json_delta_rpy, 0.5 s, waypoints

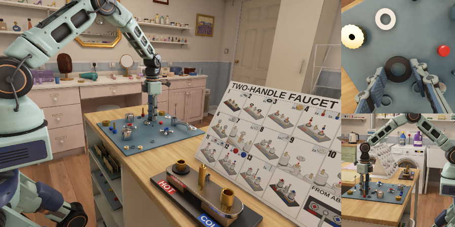R 573 160 30, 0 0 -100, -17 -99 0, 46. Base. Camera 90 -685 362, 55 77 -31, 82 -57 3

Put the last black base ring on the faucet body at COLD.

{"arm": {"position": {"x": -1.6, "y": -11.1, "z": 25.0}, "grip": 0.30}, "base": {"forward": 0.0, "left": -0.1, "turn_left": 0.0}}
